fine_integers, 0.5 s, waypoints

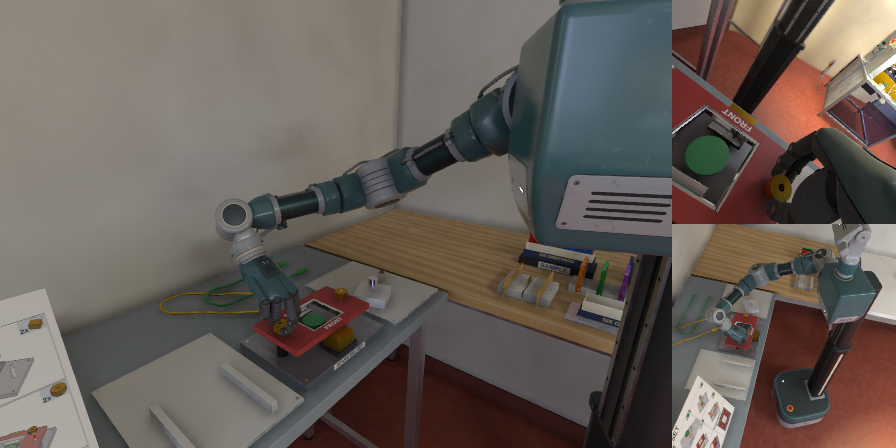R 476 -63 77, 1 -1 -100, -93 38 -1, 21, tips 14 26 125, 24 62 126, 6 62 125, -10 43 56, -22 42 51. Base. Camera 185 488 477, 29 -91 -31, -95 -30 -1
47642,-6348,7722,-17507,26054,-132,2115,1430,2565,12454,2438,6151,12590,583,6211,12486,-1040,4261,5603,-2199,4196,5102,0,0,0

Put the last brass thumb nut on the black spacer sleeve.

47426,-7122,7759,-17497,26054,-142,3115,1418,1990,12472,2472,6850,12624,585,6837,12514,-1063,4248,5604,-2130,4109,5165,14,15,2
